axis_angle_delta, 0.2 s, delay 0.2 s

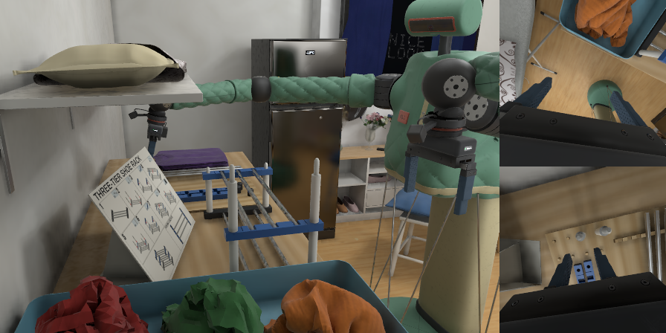R 1013 -331 185, 24 -1 -97, -5 -100 0, 42. L 529 562 305, 0 0 -100, 13 -99 0, 110. Base. Camera 1060 1151 590, -27 -92 -30, -96 28 -1

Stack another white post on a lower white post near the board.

right position: 3.1 -0.1 -4.0
left position: 0.1 0.0 0.0
base: 0.0 0.0 0.0
